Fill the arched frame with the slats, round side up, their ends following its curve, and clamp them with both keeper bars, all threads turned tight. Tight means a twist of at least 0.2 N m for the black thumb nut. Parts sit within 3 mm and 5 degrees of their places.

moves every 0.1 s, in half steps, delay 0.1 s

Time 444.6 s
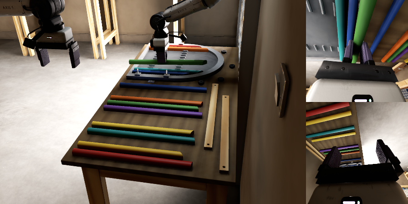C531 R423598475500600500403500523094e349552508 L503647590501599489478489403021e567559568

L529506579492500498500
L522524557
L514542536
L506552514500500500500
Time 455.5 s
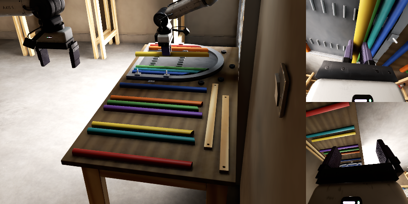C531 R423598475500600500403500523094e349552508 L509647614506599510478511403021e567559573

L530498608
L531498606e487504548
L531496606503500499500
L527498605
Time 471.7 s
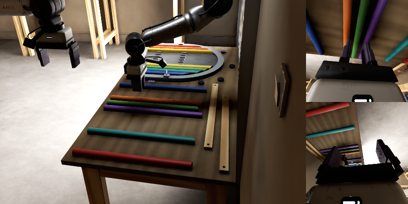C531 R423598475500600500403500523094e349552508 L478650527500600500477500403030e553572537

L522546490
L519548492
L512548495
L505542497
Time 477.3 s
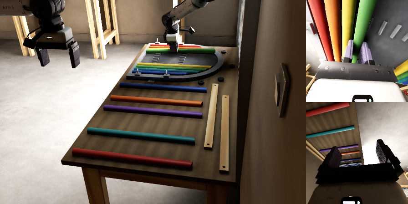C531 R424598475500600500403500523094e349552508 L519662657508599513478515403021e554568597

L498508499503500505500
L498508499501500504510
L497504501499500504503
hold
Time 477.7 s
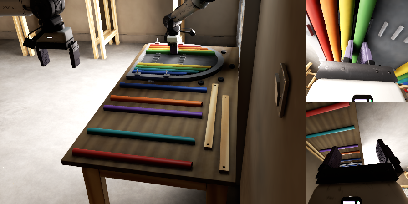C531 R424598475500600500403500523094e349552508 L519664657504599515478515404021e554569596

hold
hold
hold
L503500499
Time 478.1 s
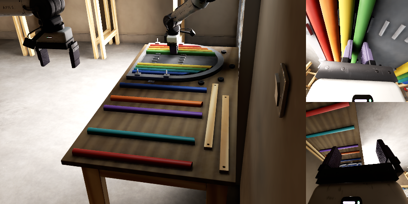C531 R423598475500600500403500523094e349552508 L519664657503599514478515404024e553569597

hold
hold
hold
L501480498
L498458493500500500506
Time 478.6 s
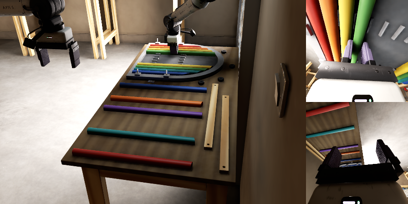C531 R423598475500600500403500523094e349552508 L519664657503599514478515404024e554569596

L496442480
L487438462
L477458434
L470484411496500501500
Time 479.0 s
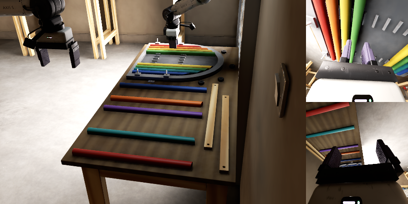C531 R423598475500600500403500523094e349552508 L518652653503599514477515404030e560563592

L465498399e515502448
L465500399496500501500e511504447
L467500399495500503500e509502451
L466500401
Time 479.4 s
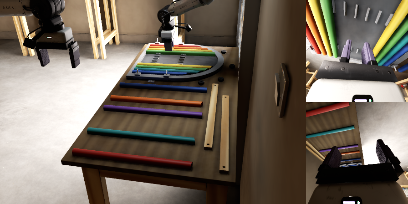C531 R423598475500600500403500523094e349552508 L511650632503599512477512403030e563562582

L467500399496500501500
L467500399496500501500
L466500401496500501500
L466500401496500501500
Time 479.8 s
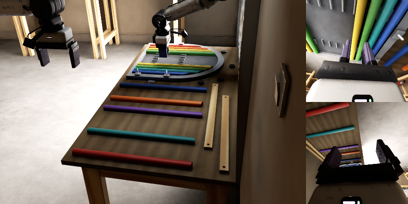C531 R423598475500600500403500523094e349552508 L504650610502600509477509403030e565562572

L466500401
L466500401497500501500
L467500399495500503500
L467500399e490512453
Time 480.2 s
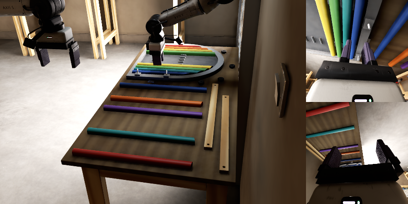C531 R423598475500600500403500523094e349552508 L497650588502600507477507403030e564564563

L466498401496500501500e486514451
L467498399
L466500401496500501500
L466500401
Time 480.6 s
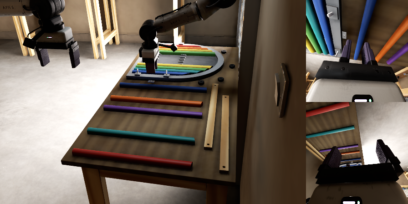C531 R423598475500600500403500523094e349552508 L490649565501600504477504403030e562567553

L466500403496500501500
L469500406
L476498425497500501500
L483498446
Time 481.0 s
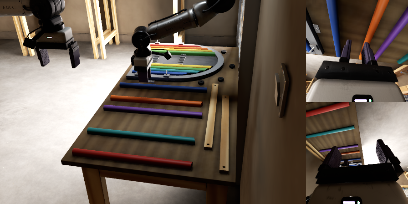C531 R423598475500600500403500523094e349552508 L483649544501600501477501403030e557570544

L491500474
hold
hold
hold
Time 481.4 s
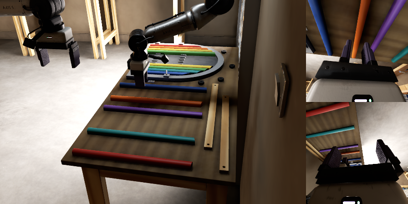C531 R423598475500600500403500523094e349552508 L480649537500600500477500403030e555571541

L509518497
L518536491
L520544490
L518548491
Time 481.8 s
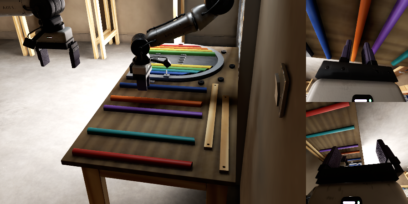C531 R423598475500600500403500523094e349552508 L483654536500600500477500403030e555571541

L511548493
L505542497
L502532501
L500522500
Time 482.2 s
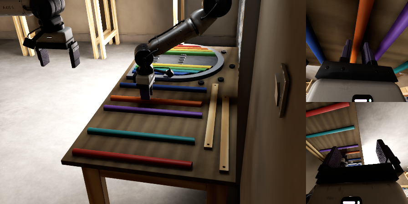C531 R423598475500600500403500523094e349552508 L485664534500600500477500403030e553574542

L500512500
L500506500
hold
hold
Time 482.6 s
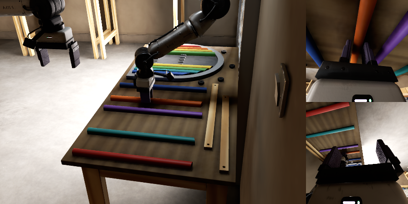C531 R423598475500600500403500523094e349552508 L485667534500600500477500403030e552575542

L500500500500500500470
hold
hold
hold
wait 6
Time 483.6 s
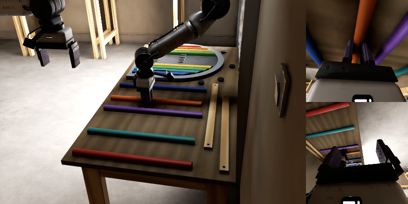C531 R423598475500600500403500523094e349552508 L485667534500600500477500403021e552575543

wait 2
L500478500
L501452503
L505426510
L509416526
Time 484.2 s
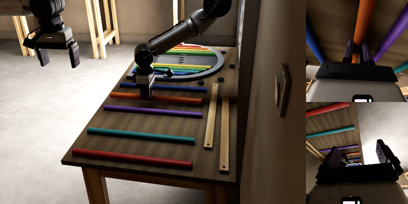C531 R423598475500600500403500523094e349552508 L485662535500600500477500403021e554573542

L519440559496500499500
L528474589494500500500
L534492605494500500500
L536496606494500498500
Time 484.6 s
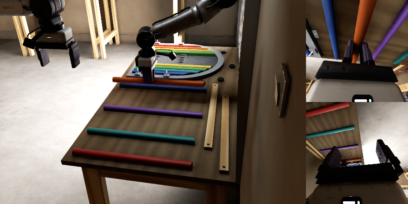C531 R423598475500600500403500523094e349552508 L489649547500600498477498403021e561565547

L534496603494500498500e516486543
L534496603496500501500
L534498603496500501500
L536498606496500499500
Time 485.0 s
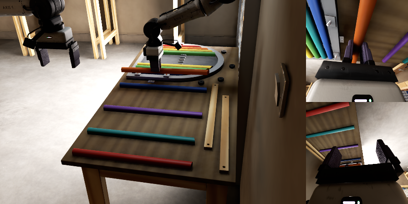C531 R423598475500600500403500523094e349552508 L496648570500600493477494403021e565562557

L534496605494500498500
L534496603494500498500
L534496603496500499500
L534496603496500499500
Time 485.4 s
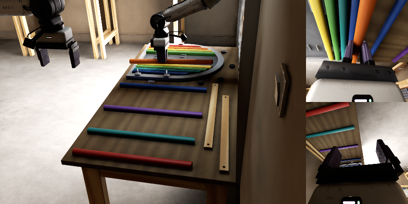C531 R423598475500600500403500523094e349552508 L503648593501599489477490403021e567560568

L533498601494500500500e493502548
L531504594494500500500
L523522572496500499500
L516540549
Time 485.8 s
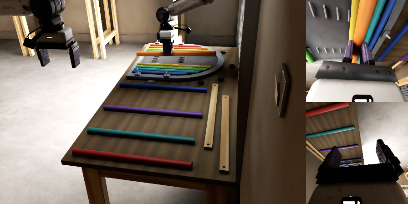C531 R423598475500600500403500523094e349552508 L510648615501599485477486404021e566560579

L507552523
L503554505
L499540497
L498524499
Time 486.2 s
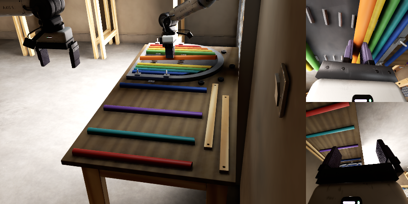C531 R423598475500600500403500523094e349552508 L513658621502599484477485404021e561565584

L496512501
L493506502
L493504502
L495504503499500502500
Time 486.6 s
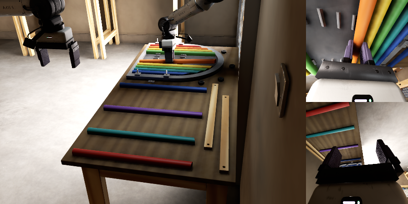C531 R423598475500600500403500523094e349552508 L511662621502599485477485404021e559567585

L497506501501500504500
L497506501503500505500
L497508501501500504500
L499508502501500504510
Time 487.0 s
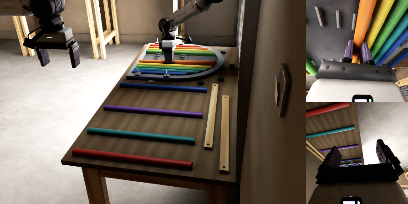C531 R424598475500600500403500523094e349552508 L511663622499599485478485404021e559567585

L499504502501500503503
hold
L499500502
hold
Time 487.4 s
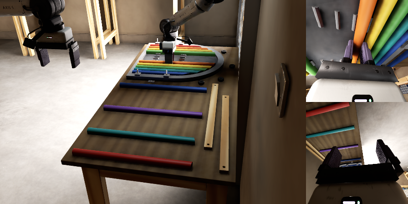C531 R423598475500600500403500523094e349552508 L511664621497599485478485404021e559567585

hold
hold
hold
hold
L500480500
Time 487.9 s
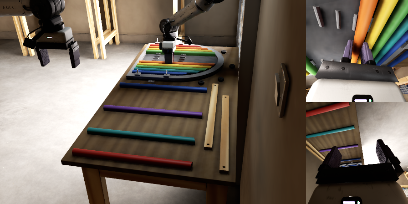C531 R423598475500600500403500523094e349552508 L511664622497599486478485404024e559567585

L500458500500500500506
L497440482
L488436458e525472466
L476458429502500501500
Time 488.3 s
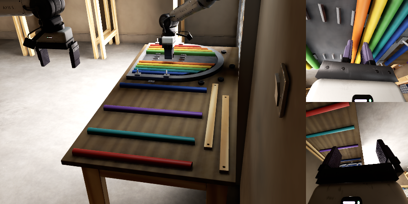C531 R423598476500600500403500523094e349552508 L511656620497599486478485404024e563563583

L469486406503500499500
L468498397503500499500
L468500397
L468500397502500501500
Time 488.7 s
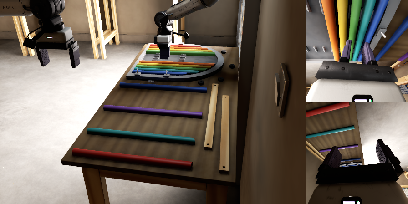C531 R423598475500600500403500523094e349552508 L505650602498599488478487403030e566561573

L467500399504500499500
L468500397e494508448
L468500397e492510447
L469500400503500499500
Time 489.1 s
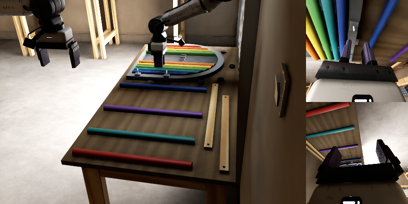C531 R423598475500600500403500523094e349552508 L498650579498599490478490403030e565562562

L469500400504500499500
L467498399
L467498399502500501500
L467500399503500499500
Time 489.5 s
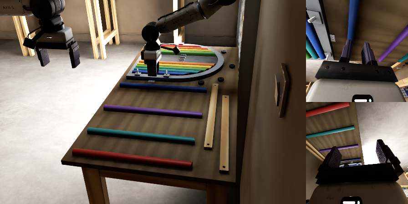C531 R423598475500600500403500523094e349552508 L491650557498600492478492403030e563564552

L468500397503500499500
L468500397503500499500
L469498400503500499500
L469498400502500501500
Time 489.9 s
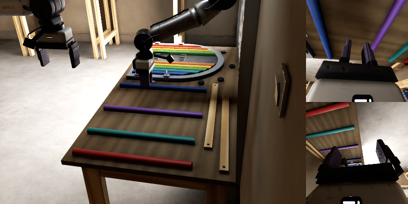C531 R423598475500600500403500523094e349552508 L484650535499600494478494403030e558568542

L467500399502500501500
L468500397503500499500
L467498399504502499500
L469498400
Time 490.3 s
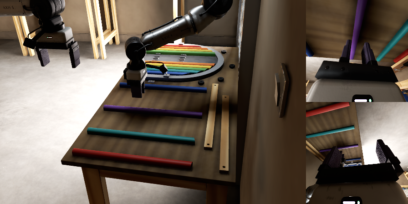C531 R423598475500600500403500523094e349552508 L477650512499600496478496403030e551571531

L469498400503500499500
L468500402e452508445
L470498404503500499500
L476498423
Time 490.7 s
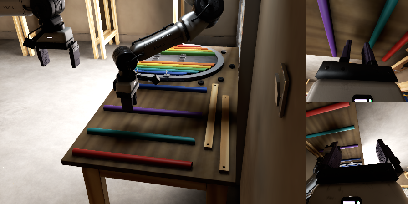C531 R423598475500600500403500523094e349552508 L470650490500600499477499403030e541574520

L483498446
L491500474
hold
hold
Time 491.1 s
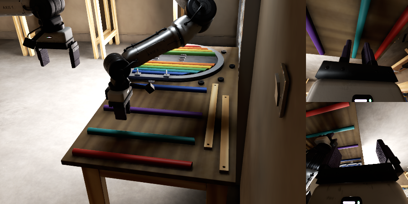C531 R423598475500600500403500523094e349552508 L467649478500600500477500403030e534575513

hold
L510518495
L518536491
L519546492
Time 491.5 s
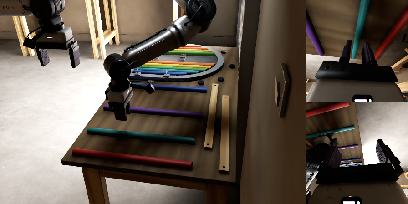C531 R423598475500600500403500523094e349552508 L467651477500600500477500403030e534575514

L518550491
L513548494
L505542497
L500530500
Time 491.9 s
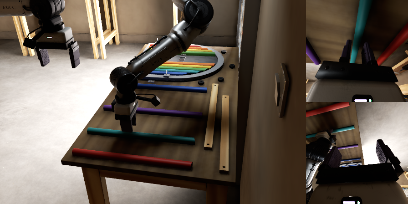C531 R423598475500600500403500523094e349552508 L471661475500600500477500403030e532578515

L500520500
L502512501
L500508500
hold
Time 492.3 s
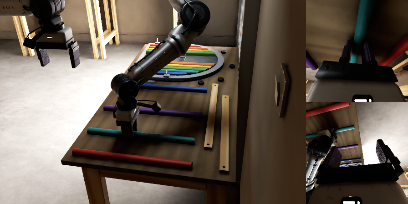C531 R423598475500600500403500523094e349552508 L471666475500600500477500403030e530580515

L500500500
L502500501500500500470
hold
L500500500
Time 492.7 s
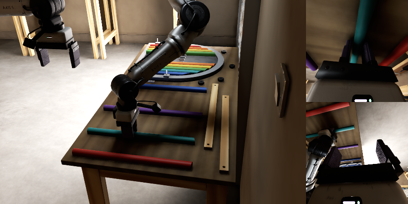C531 R423598475500600500403500523094e349552508 L471667475500600500477500403030e530580515

hold
hold
hold
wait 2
L500478500
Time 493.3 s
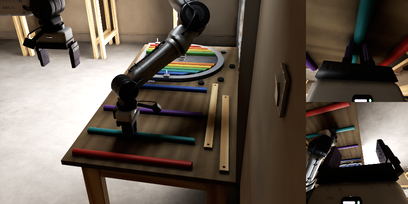C531 R423598475500600500403500523094e349552508 L471667475500600500477500403021e530580515

L499454502
L504428508
L506418521
L517440554503500499500
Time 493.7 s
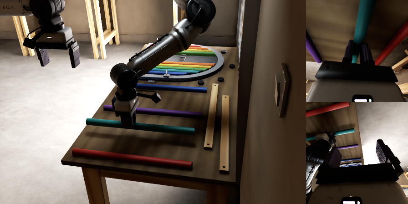C531 R423598475500600500403500523094e349552508 L472655477500600499477499403021e534576515

L525472586
L529492601504500499500
L528498603
L529498601503500499500
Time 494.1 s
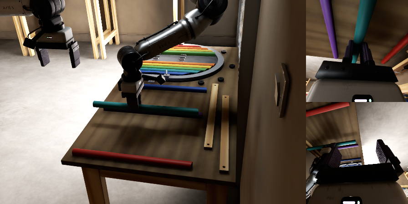C531 R423598475500600500403500523094e349552508 L477649495501600501477501403021e545571521

L530498604503500497500
L530500604
L529500601503500499500
L529498601
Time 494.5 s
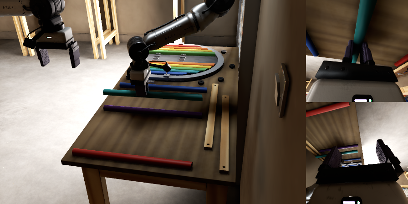C531 R423598475500600500403500523094e349552508 L483649518502600503477503403021e554568531

L530498602503500499500
L530500602504500499500
L528500603504500499500
L529498601503498497500
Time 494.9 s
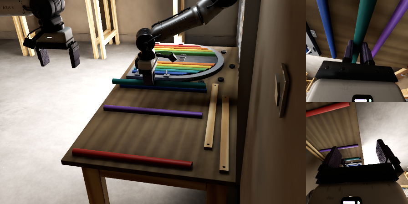C531 R423598475500600500403500523094e349552508 L489648540503600505477505403021e560565541

L529498601
L529498601503500499500
L530498602
L530498602503500497500e510492535
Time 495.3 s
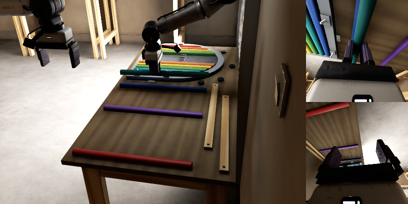C531 R423598475500600500403500523094e349552508 L495648563504600507478507403021e564562550

L530498604503500497500
L528498603503500499500
L528498603503500499500
L529498601503500499500
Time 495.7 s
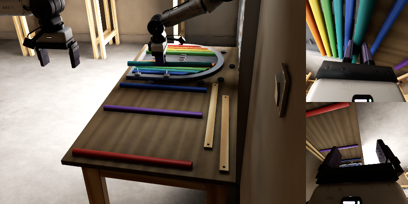C531 R423598475500600500403500523094e349552508 L502648586505600508478509403021e566561559

L529498601503500499500
L530498602503500497500
L530498602503500497500
L529498601503500499500
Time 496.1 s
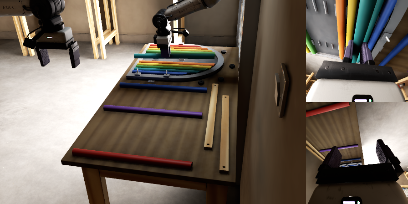C531 R423598475500600500403500523094e349552508 L508648608507599510478511403021e567560569

L529498601503500499500e493504542
L529498601503500499500e490506543
L529498601503500499500e489504547
L527498599503500497500
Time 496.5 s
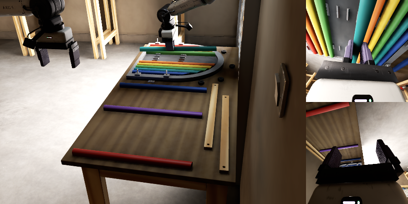C531 R423598475500600500403500523094e349552508 L514647631507599512478513403021e565561579

L525504588503500497500
L519524565
L514544542
L507552519
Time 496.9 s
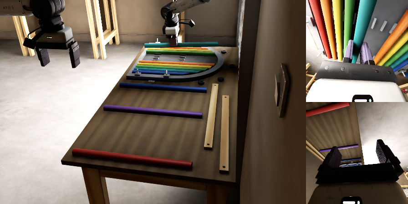C531 R424598475500600500403500523094e349552508 L519651648508599513479514403021e561562589

L501550504
L499538497
L496524499
L496512501
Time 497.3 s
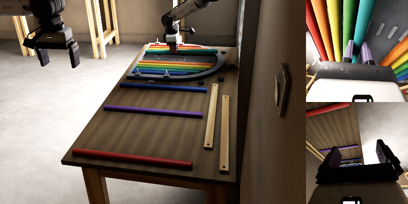C531 R423598475500600500403500523094e349552508 L519661650508599513479515403021e557567592

L493506502
L493504502502500501500
L495504503501500503500
L496504501501500504500
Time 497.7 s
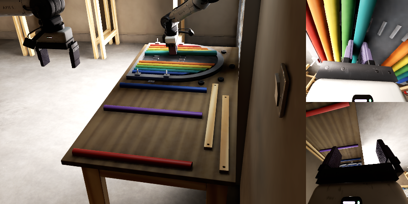C531 R424598475500600500403500523094e349552508 L518662650508599514478515404021e556568592

L496506501501500504500
L497508501503500505500
L497508501500500506510
L497504501499500504503
